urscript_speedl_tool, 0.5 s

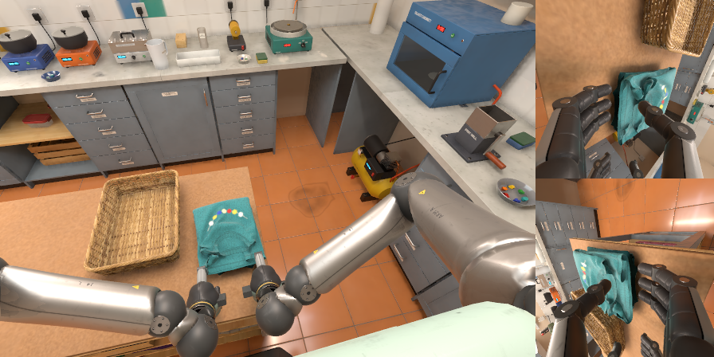R -21 716 264, -15 74 65, 18 67 -72, 39, tips 0 -29 145, 23 27 147, 0 28 146, -23 27 147. L -169 715 224, -17 74 65, -18 -67 72, 39, tips 0 29 145, 23 -27 147, 0 -27 147, -23 -28 147. Base. Camera 821, 0 76 65, 100 0 0

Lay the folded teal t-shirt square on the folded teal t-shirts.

speedl(in_tool([-0.010, -0.048, 0.015, -0.32, -0.02, 0.00]), a=5) # right
rq_move(174) # right
set_thumb([0.000, 0.000, 0.000]) # right
set_index([0.000, 0.000, 0.000]) # right
set_middle([0.000, 0.000, 0.000]) # right
set_ring([0.000, 0.000, 0.000]) # right
speedl(in_tool([-0.011, 0.048, 0.012, 0.26, -0.01, 0.00]), a=5) # left
rq_move(174) # left
set_thumb([0.000, 0.000, 0.000]) # left
set_index([0.000, 0.000, 0.000]) # left
set_middle([0.000, 0.000, 0.000]) # left
set_ring([0.000, 0.000, 0.000]) # left
set_base([0.000, 0.000, 0.000])
